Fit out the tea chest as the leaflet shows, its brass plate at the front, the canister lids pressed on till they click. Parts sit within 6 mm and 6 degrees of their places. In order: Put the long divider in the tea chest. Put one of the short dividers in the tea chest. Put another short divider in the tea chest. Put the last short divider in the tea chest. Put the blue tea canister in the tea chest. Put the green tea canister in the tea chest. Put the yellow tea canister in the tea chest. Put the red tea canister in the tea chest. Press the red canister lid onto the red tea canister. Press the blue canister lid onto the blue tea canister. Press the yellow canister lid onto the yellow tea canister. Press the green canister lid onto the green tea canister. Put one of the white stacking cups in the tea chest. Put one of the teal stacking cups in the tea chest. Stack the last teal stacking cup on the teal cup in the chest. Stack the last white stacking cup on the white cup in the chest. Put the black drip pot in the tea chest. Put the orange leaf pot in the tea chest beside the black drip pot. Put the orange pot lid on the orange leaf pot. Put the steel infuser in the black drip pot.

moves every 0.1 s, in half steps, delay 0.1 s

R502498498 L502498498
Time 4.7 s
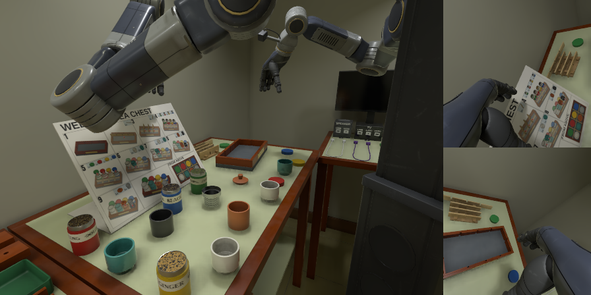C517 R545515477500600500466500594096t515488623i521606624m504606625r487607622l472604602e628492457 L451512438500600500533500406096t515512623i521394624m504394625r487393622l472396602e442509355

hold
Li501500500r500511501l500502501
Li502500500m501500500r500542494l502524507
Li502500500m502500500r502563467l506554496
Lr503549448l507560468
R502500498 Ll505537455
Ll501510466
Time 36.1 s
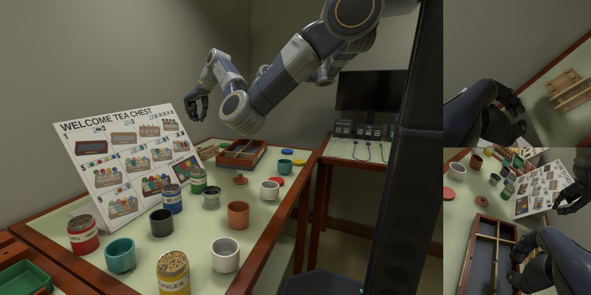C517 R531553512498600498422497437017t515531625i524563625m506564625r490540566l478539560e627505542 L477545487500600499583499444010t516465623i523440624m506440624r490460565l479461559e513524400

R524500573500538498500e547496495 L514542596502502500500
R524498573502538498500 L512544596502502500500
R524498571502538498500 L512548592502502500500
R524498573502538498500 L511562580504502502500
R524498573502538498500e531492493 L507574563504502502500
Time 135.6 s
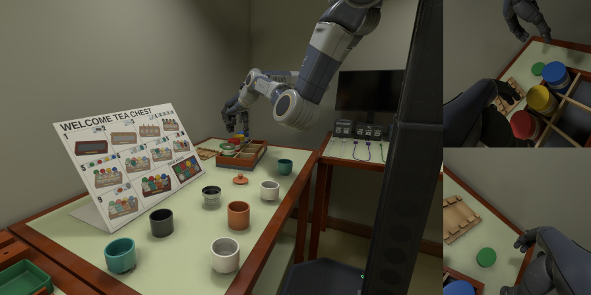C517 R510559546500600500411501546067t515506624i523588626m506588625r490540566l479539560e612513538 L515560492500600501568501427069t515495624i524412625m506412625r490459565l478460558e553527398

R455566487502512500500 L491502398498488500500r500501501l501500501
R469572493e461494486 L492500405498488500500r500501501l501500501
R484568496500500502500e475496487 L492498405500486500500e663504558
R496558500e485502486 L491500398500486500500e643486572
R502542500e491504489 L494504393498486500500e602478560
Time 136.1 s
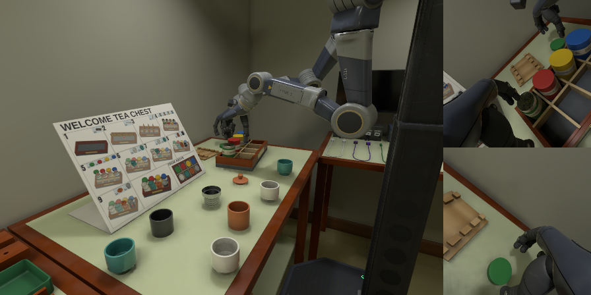C517 R502579544501600500413501550067t515506624i523588626m506588625r490540566l479539560e602513534 L512560463500600502578501437069t515496624i524412625m506412625r490460566l479460559e593529405

R500524498 L490502388496486502500e566480543
R500510498 L488502388498486500500e541484533
L488502390498486500500e523488527
R500500498 L490502392498486500500e510494521
L492500392498486500500e498498518
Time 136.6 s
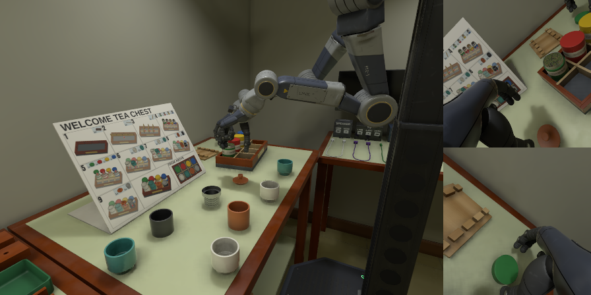C517 R501581544500600500413500550067t515506624i523588626m506588625r490540566l479539560e602513533 L509560436500600500585501447069t515496624i524412625m506412625r490460566l479460559e605525415

L492500392500486500500e487502513
L490500392500486500500e477506508
L488500392500486500500e468510500
L490500394498486500500e462512496
L490500394498484498500
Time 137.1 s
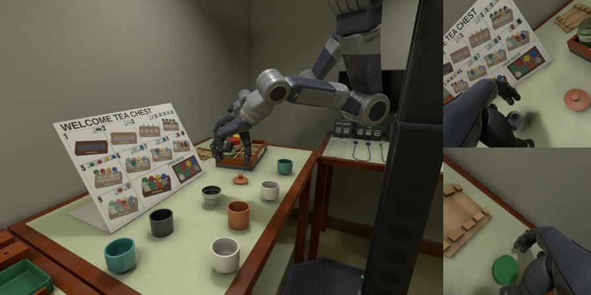C517 R501581544500600500413500550067t515506624i523588626m506588625r490540566l479539560e602513533 L505560407499600500591501458069t515496624i524412625m506412625r490460566l479460559e599527417

L490500392500484498500
L490500392500486500500
L490500394500486500500
L490500394500486500500
L492500392498486500500
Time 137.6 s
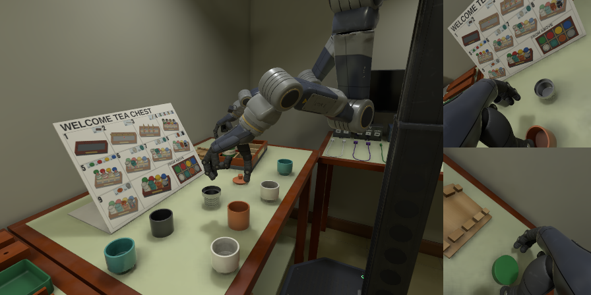C517 R501581544500600500413500550067t515506624i523588626m506588625r490540566l479539560e602513533 L502560378500600501596500471069t515496624i524412625m506412625r490460566l479460559e586530409

L492498394498486500500
L490498394500486500500
L489508396500484500500
L491520402498484500500
L494536425498488500500
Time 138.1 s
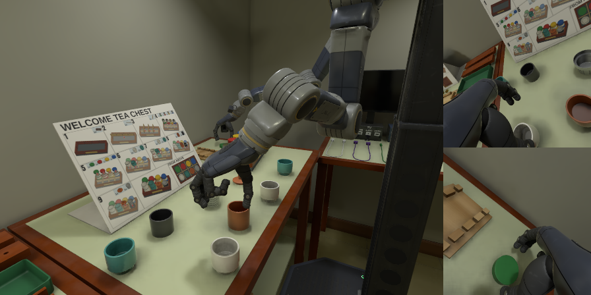C517 R501581544500600500413500550067t515506624i523588626m506588625r490540566l479539560e602513533 L499563349500600501599500485069t515496624i524412625m506412625r490460566l479460559e573531396

L499550458
L502544482
L503526494
L502512500
hold
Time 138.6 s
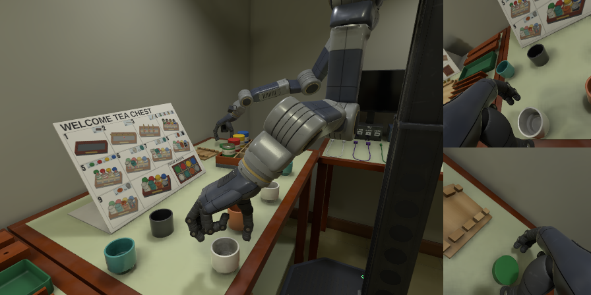C517 R501581544500600500413500550067t515506624i523588626m506588625r490540566l479539560e602513533 L498572343501600500599500487069t515496624i524412625m506412625r490460566l479460559e571530395

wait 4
R504498500
L502498502
hold
hold
R502506502
R504514502t500503500i500497500m500497500
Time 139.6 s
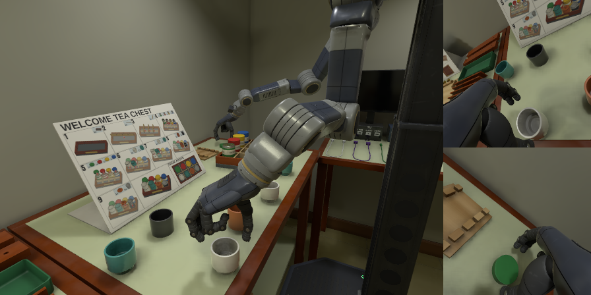C517 R501581544500600500413500550067t515506624i523588626m506588625r490540566l479539560e602513533 L498572344500600500599500487069t515496624i524412625m506412625r490460566l479460559e572530395

R504522502t500510500m500496500l500500499
R502528502t500504500m500497500l500501500
R502524502t500505500i500496500m500495500l500500501
R502516500t500504500i500496500m500495500l500500501
R504508498i500496500m500495500
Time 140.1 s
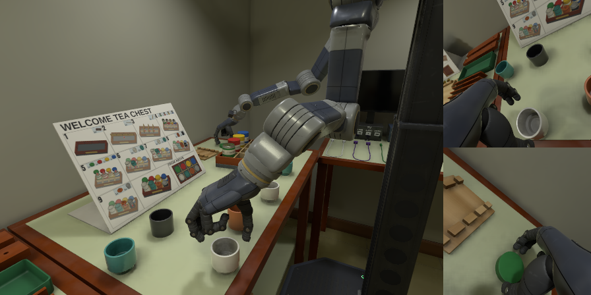C517 R501587544500600500413500550055t515513624i523583626m506582625r490540566l479539560e600513531 L498572344500600500599500487069t515496624i524412625m506412625r490460566l479460559e572530395

R504502500t500504500i500495500m500495500
Rt500499500i500495500m500501500
Rt500506500i500497500m500497500l501500499
Rt501523496i499491499m500490498r500500498l501500498
Rt503539489i499483497m500482495r500500497l501500497
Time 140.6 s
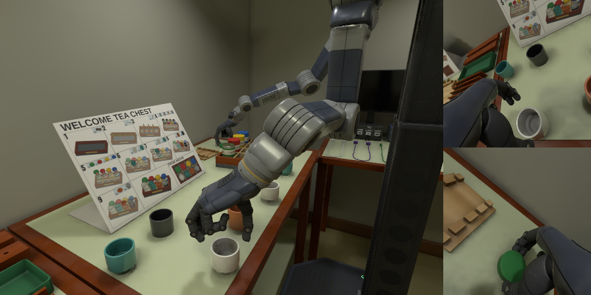C517 R502588544500600500413500550049t515514625i524579626m506579625r490540566l479539559e600513531 L498572343500600500599500487069t515496624i524412625m506412625r490460566l479460559e572530395

Rt504542486i498480496m500480494r500500497
Rt504542485i498477495m500478493r500500497l501500497
Rr500500497
Rr500500497l500500498
R502498500m499478493r500500497l500500498
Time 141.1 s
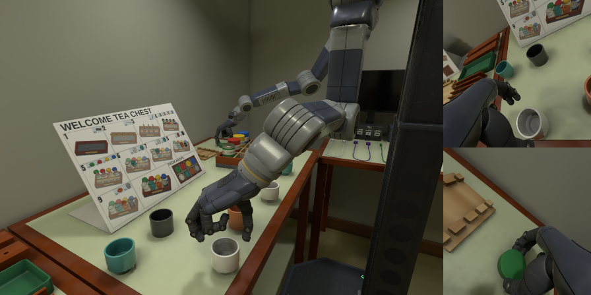C517 R502588544500600500413500550046t515518624i524579626m507578625r490540560l479539555e600513531 L498572343500600500599500487069t515496624i524412625m506412625r490460566l479460559e572530395

R502492500
R502482500r500501497l500501498
R502462498
R502440496
R503420488r500501499l500501499e512492519
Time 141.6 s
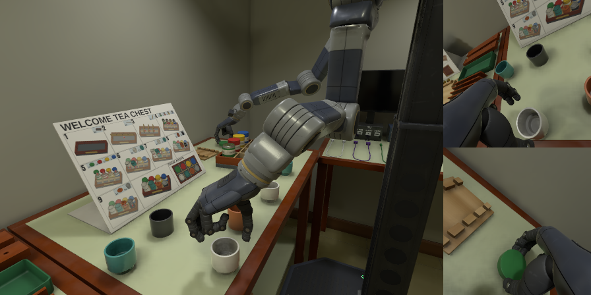C517 R502582544500600500413500550046t515518624i524579626m506578625r490541557l479540552e602513533 L498572344501600500599500487069t515496624i524412625m506412625r490460566l479460559e572531395

R505410474e508490519
R505416450500498500500
R506430428500496500500r499501499l500501499
R506454410500494500500
R505476400500494498500
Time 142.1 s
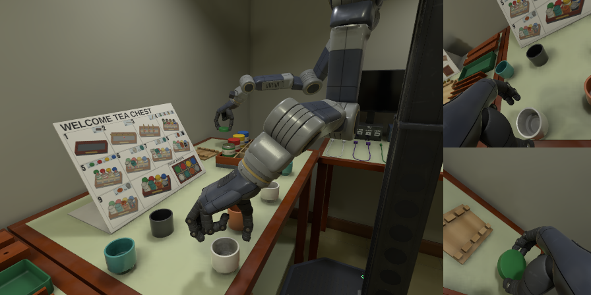C517 R502561531499600500412499548046t515518624i524579626m506578625r490542556l478542551e603513533 L498572344500600500599500487069t515496624i524412625m506412625r490460566l479460559e572530395

R507492396500492498500e480504480
R508498394500492500500e480504478
R507498396500494500500e477504473
R509498396498494500500e473502471
R509500396498494500500
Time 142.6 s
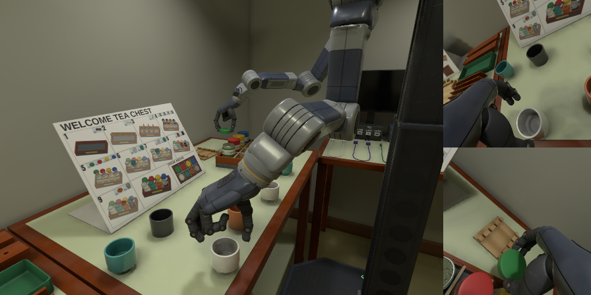C517 R504559500500600500409500542046t515518624i524579626m506578625r490542556l478542551e598515526 L498572343501600500599500487069t515496624i524412625m506412625r490460566l479460559e572530395

R509502402500494500500
R507504418500494500500
R505508438
R504512466
R503512488
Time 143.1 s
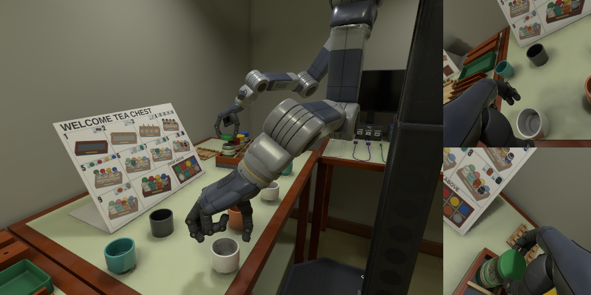C517 R505561481500600500408500539046t515518624i524579626m506578625r490542556l478542551e592515519 L498572343501600500599500487069t515496624i524412625m506412625r490460566l479460559e572530395

R504508498
hold
hold
hold
R506506505498498504500 L504506500
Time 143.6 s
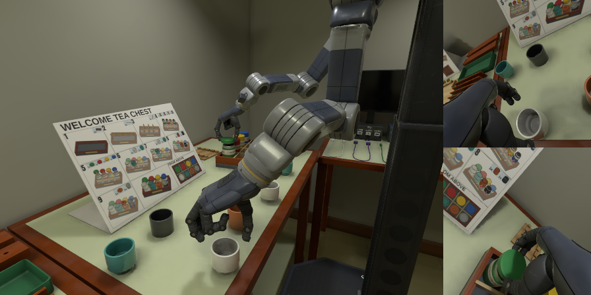C517 R505563480500600500408500539046t515518624i524579626m506578625r490542556l478542551e592515519 L498572343501600500599500487069t515496624i524412625m506412625r490460566l479460559e572530395

R507514507495498506500 L506516501500500502500t500499500i500501500
R508516505497500506500 L508524503t500491500i500505500m500504500r500500499l500500499
R506516501 L506528503t500497500i500504500m500503500r500499500l500501500
R504516500e500500502 L504526500t500495500i500505500m500505500r500500501
R504522500 L502518500t500496500i500505500m500505500r500500501
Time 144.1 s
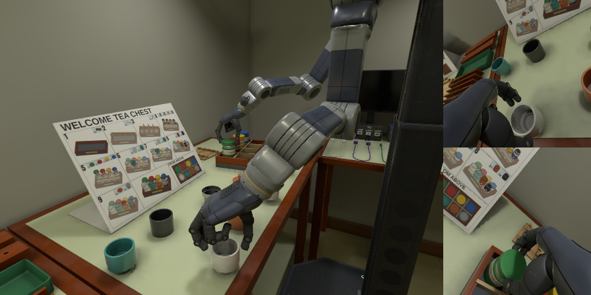C517 R505566481496600498408497538045t514518624i524579626m506578625r490542556l478542551e596517519 L499579344500600500599500487058t515490624i524417625m506416625r490460566l479461559e572531396

R504526500 L500508502i500505500m500505500
R504528500t507541485i497476494r500501500 L500502502t500496500i500505500m500505500
R504526500 Lt500501500i500505500m500505500
R506524499 Lt501500500i500501500m500501500
Ri498479496m500482496 Lt501483498i499507499m500507498r500500498l500499499
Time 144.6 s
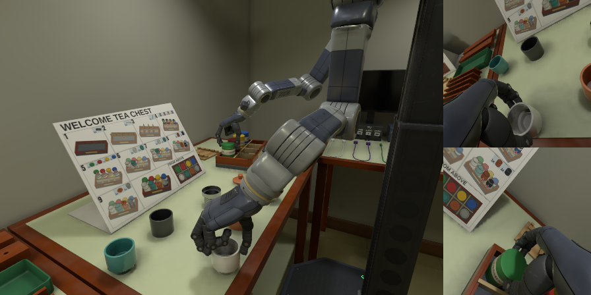C517 R505569481495600499408496538045t515516624i523578625m506576624r490543556l478542551e596518519 L499580344500600500599500487053t515489624i524422625m506421625r490460566l478461560e572531396

R506522501t504543485m500481495 Lt502465492i499514497m500513496r500500497l501500497
Lt503456487i498520496m500519494r500500497l501499497
Lt504459487i498520496r500500497
Lt504457486i498523495m499522493r500500497l501500498
Lr500500497l500500498
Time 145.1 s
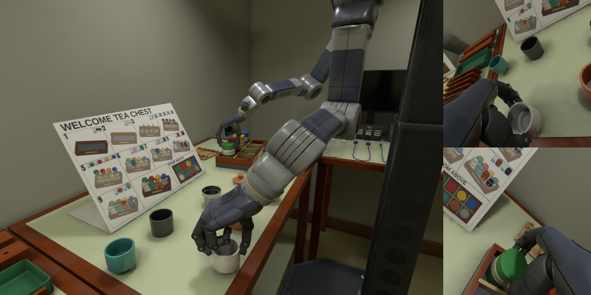C517 R505570481495600499408496538045t515517624i524578625m506576624r490543556l478542551e596518519 L499580344500600500599500487048t515485624i524422625m506422625r490460562l479460556e572531396

Lr500500497l500500498
hold
Lr500499497l500499498
hold
L498500500
Lr499499499l500499498
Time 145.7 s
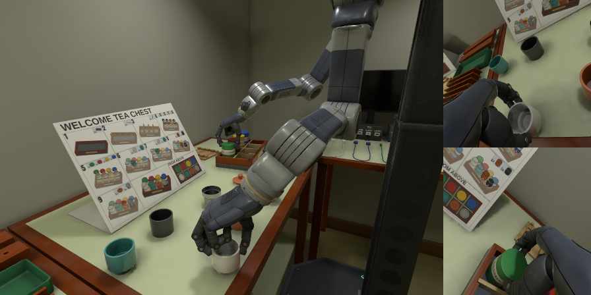C517 R505570481495600499408496538045t515517624i524578625m506576624r490543556l478542551e596518519 L499580344500600500599500487048t515485624i524423625m506422625r490459558l479459553e572531396

hold
hold
R504512500 L500492502t505457485r500499499
R502504500t503533490i499484497m500486496 L500480504
R502500500t501512498i500494499m500495499 L501460508
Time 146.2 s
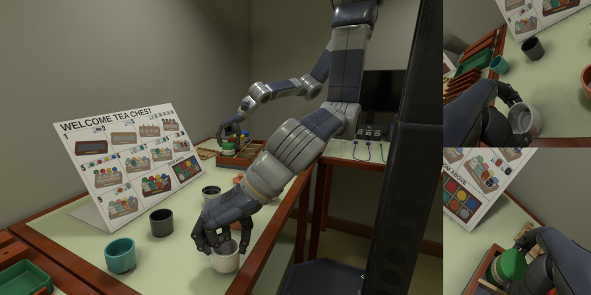C517 R505569481496600499408497538045t515516624i524578625m506576624r490543556l478542551e596518519 L498577344500600500599500487048t515485624i524423625m506422625r490458556l478458551e572531396

R502498500t500499500i500501500m500501500 L504442517500502500500
R504498500t500498500i499502500m500502500 L508436533500510500500
Rt500498500i499503500m500503500 L512442552500518500500
Rt500497500i500504500m500504500 L516460572500526500500
R504496500t500492499i500507500m500507500r500498504l501498504 L517476586502534500500
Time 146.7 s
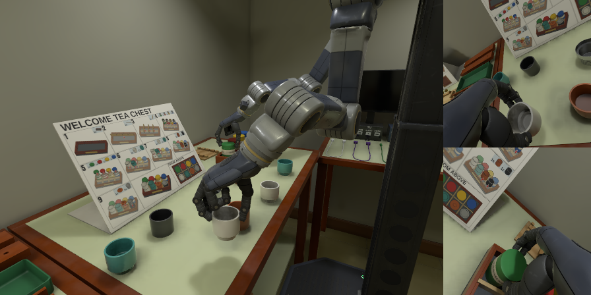C517 R505569481497600498408498538055t515512624i524583625m506581624r490543556l478542551e596518519 L501564357500600499596500472048t515485624i524422625m506422625r490458556l478458551e575531400

R502490502t500495500i500503500m500504501r500499504l500499503 L518490597502538500500
R502480502t500498500i500499500r500498507l501498505 L519496603500538500500
R503460508t500502501l500499503 L518498607500536500500
R504444517t500497500i500504500m500505500r500499505l500500503e496488520 L520498607502536500500
R505442531500492500500r500500502l500500502 L521498605502536500500
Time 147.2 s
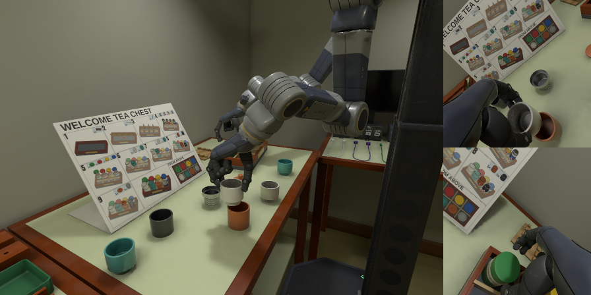C517 R505560483497600498407497538064t515507624i524586625m506587625r490540565l478540557e595516521 L505563386500600500580500440048t515485624i524422625m506422625r490458556l478458551e584531408

R505450545500482498500r500500502 L521498605502536500500
R506464559500474498500l501500501 L520500607500536500500e526494517
R506476569502468498500l501500501 L518500607500536500500e523494513
R509490580502464498500 L519498605502536500500
R509496585502464498500l500500501 L521498605502538500500
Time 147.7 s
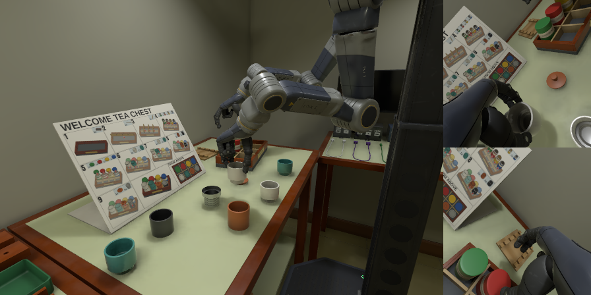C517 R507553502499600499401499511069t515505624i523589625m506589625r490540566l479539559e603514532 L510563415500600500555500417048t515485624i524422625m506422625r490458556l478458551e592529412

R507498579502468498500 L521498605500536500500
R507500565502472498500 L519498603500536500500
R506504541502482498500 L519500603502536500500
R502506520500492500500e502490514 L519500603502536500500
L519498603502536500500
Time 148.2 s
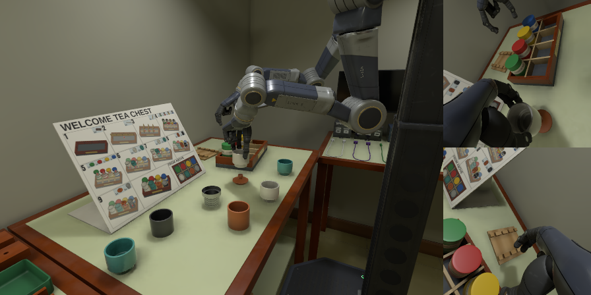C517 R508554514500600500400500493069t515505624i523589625m506589625r490540566l478540559e608511540 L516563444500600500523500403048t515485624i524422625m506422625r490458556l478458551e592530406

L517498602502536500500
R502500498 L517498602502536500500
L517498598500534500500
L517498586502530500500
L513498568502524500500
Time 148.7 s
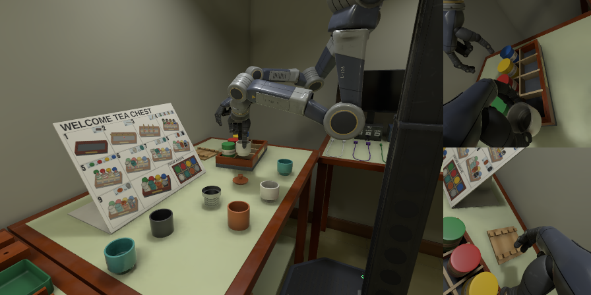C517 R508554514500600500400500493069t515505624i523589625m506589625r490540566l478540559e608510540 L520563470500600499492499400048t515485624i524422625m506422625r490458556l478458551e574531398

L508502541502514500500e453494491
L504504519502506500500e477496493
Le492500497
L502500500
hold
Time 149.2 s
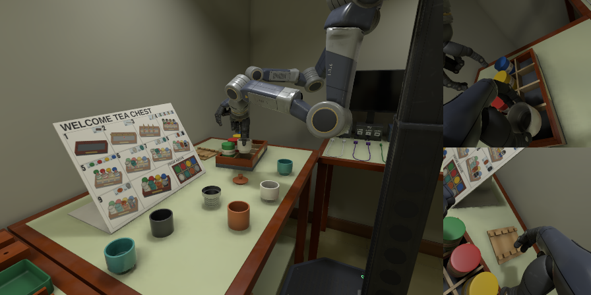C517 R508554514500600500400500493069t515505624i523589625m506589625r490540566l478540559e608510540 L521564474500600500487500401048t515485624i524422625m506422625r490458556l478458551e568530397

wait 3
L502498496
hold
hold
L502498498
hold
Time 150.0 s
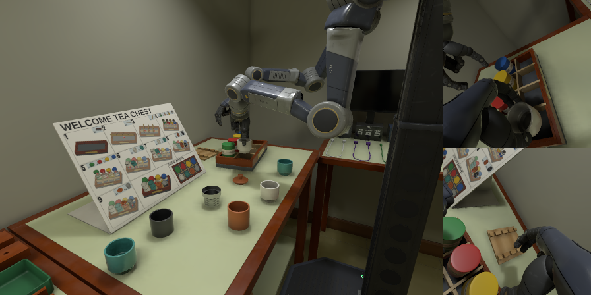C517 R508554514500600500400500493069t515505624i523589625m506589625r490540566l478540559e608510540 L521564474500600500487500401048t515485624i524422625m506422625r490458556l478458551e568530397

hold
L504508498t502462489i497521496m500519495r500499499
L504520500t502466491i497519497m500517496
L504526500t502469492i497517497m500516496
L504528498t502471493i498516497m500515496
L502532498t502472494m500514497
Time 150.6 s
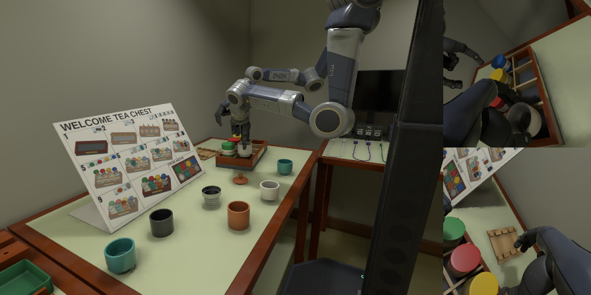C517 R508554514500600500400500493069t515505624i523589625m506589625r490540566l478540559e608510540 L521569474500600500487500401048t515485624i523422626m506422625r490457556l478458551e570531398

L502536498t501473494i499515497
L502528500t501474494m500513497
L502518500i498514498
Lt502474495
hold
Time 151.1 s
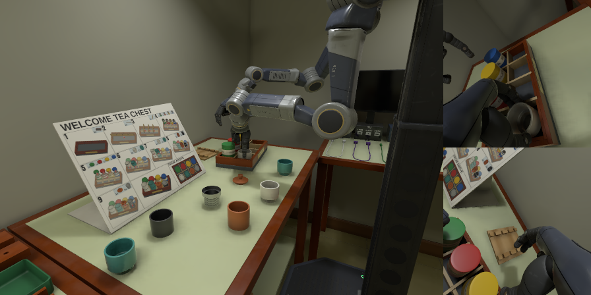C517 R508554514500600500400500493069t515505624i523589625m506589625r490540566l478540559e608510540 L521575474500600500487500401049t514486624i523423626m506422625r490457556l478458551e572531398

Lt502475495i499513498m500512497
hold
Lt502481497i499510498m500509498
Lt500494500i499503500m500503500
Lt500501500i500499500m500499500
L502498498t500502500i500498500m500498500
Lt500503500i500497500m500497500
R502498498 Lt500504500i499496500m500496500
Lt500504500i500495500m500495500r500502504l500501504
L502490498t501502500r500501503l500501503
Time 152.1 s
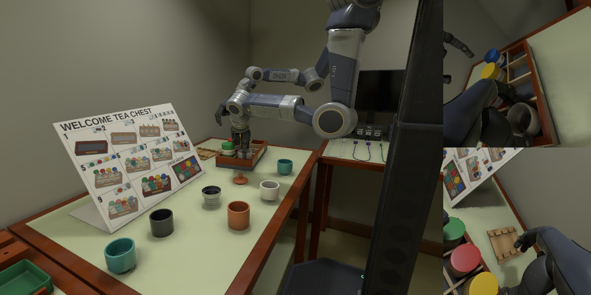C517 R508554514500600500400500493069t515505624i523589625m506589625r490540566l478540559e608510540 L521575474500600500487500401058t514491624i523418626m506417626r490457556l478459551e572531398

L500478496r500502506l501502505
L497458492t501499500l500500503
L490442483500498500500t500503500i500496500m500496500l500500503
R507500493500496500500 L482442466500488500500r500500502l500500503
R514500483500490500500 L474452447500478500500r500500502l500500502
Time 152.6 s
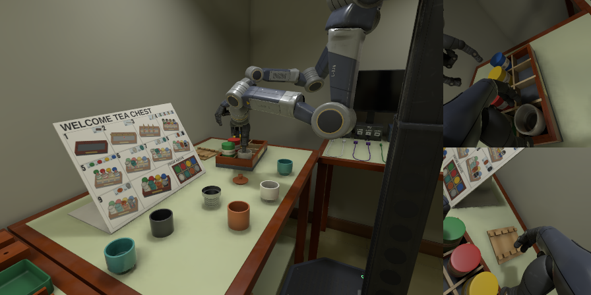C517 R508554514500600500400500492069t515505624i523589625m506589625r490540566l478540559e609511540 L519564470500600500491500400067t515494625i523412626m506412626r490460563l478460557e571531398

R526500467500482500500 L464470430500470500500r500500502
R539502454502474500500 L455486419500464500500r500500502l501500501
R547504443500468500500 L452496410500462500500r500500502
R549504439500464500500 L450498408498462500500
R551504437500464500500e518502504 L448500408498462500500l500501501
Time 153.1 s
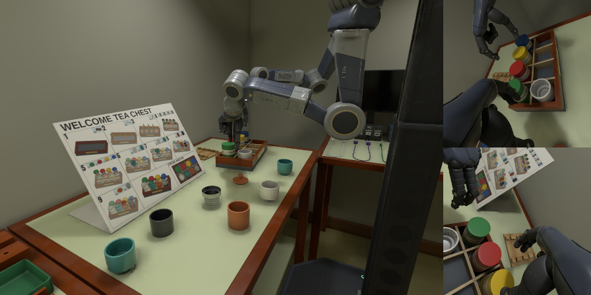C517 R517555503500600500404500470069t515505624i523589625m506589625r490540566l478540559e614513539 L508560450500600501520501402069t515495624i523412626m506411626r490460566l479460559e579531400

R551506437500464498500 L448500408500462500500
R551506437500462498500 L448500406500462500500
R553506435500462500500 L448500406498464500500
R553504437498464500500 L450500408498464500500
R551504437498464498500 L450498408498462500500
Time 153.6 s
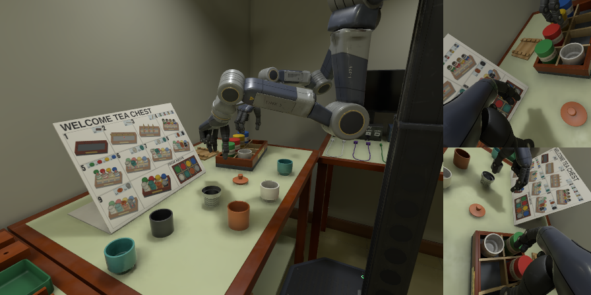C517 R530556486499600501421500439069t515505624i523589625m506589625r490540566l478540559e618514539 L493560425500600500553500415069t515495624i523412626m506411626r490460566l479461560e576531399

R551504437500464500500e494494503 L450498408500462500500
R551504437500464500500 L448498408500462502500e473496475
R551504437500462500500 L448500406498462502500e471494471
R553506437500462498500 L450500406498462500500
R551508439500464498500 L450498408500462500500
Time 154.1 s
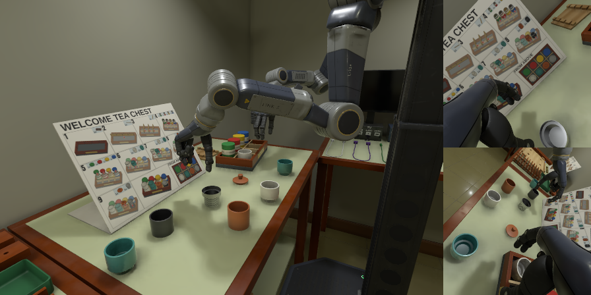C517 R544558469500600501447500416069t515505624i523589625m506589625r490540566l478540559e615513540 L478560399500600500580500440069t515495624i523412626m506411626r490460566l478461560e568530393

R549512443498464500500 L450498408500462502500
R542522450498468500500 L450498408498462502500
R532534461500474500500 L450498408498462500500
R523544472500484500500 L450498410500462500500
R516552484 L450498408498462502500
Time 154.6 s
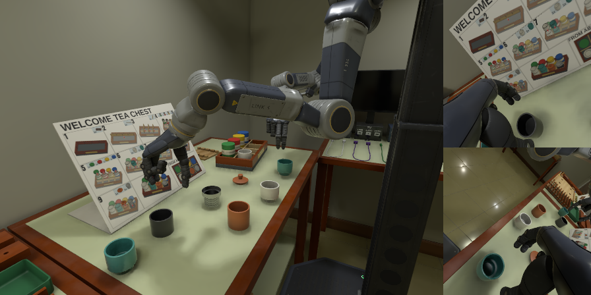C517 R554564455500600501473501404069t515505624i523589625m506589625r490540566l478540559e612515536 L463560374501600501596499472069t515495624i523412626m506411626r490460566l478461560e557526385

R511540493 L450498410498462502500
R506522499 L451498412498462502500
R504510500 L456510421498464502500e461474470
L463524434498466502500
L475540453500478502500
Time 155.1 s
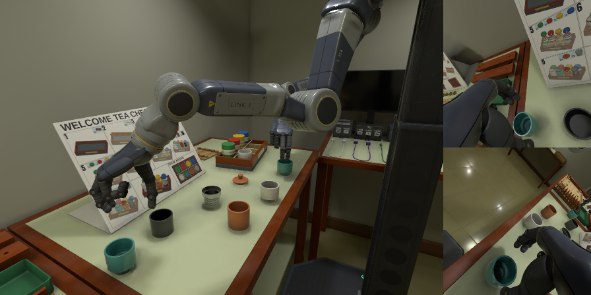C517 R556572453500600500474500403069t515505624i523589625m506589625r490540566l478540559e613516535 L450562350501600501600499507069t515495624i523412626m506411626r490460566l478461560e546519377

L487550474
L495542489
L502524498
L504508502
L504502502498500500500
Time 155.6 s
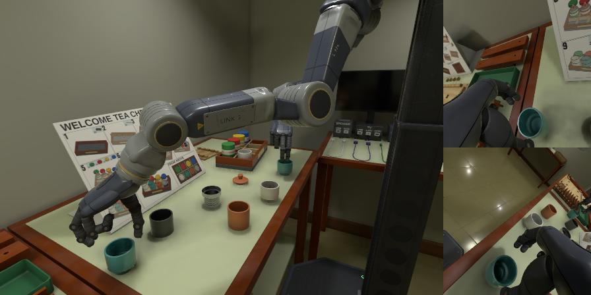C517 R556572453500600500474500404069t515505624i523589625m506589625r490540566l478540559e613516535 L446572345500600501599500513069t515495624i523412626m506411626r490460566l479461560e544518376

hold
hold
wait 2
L504496502
L504496504
hold
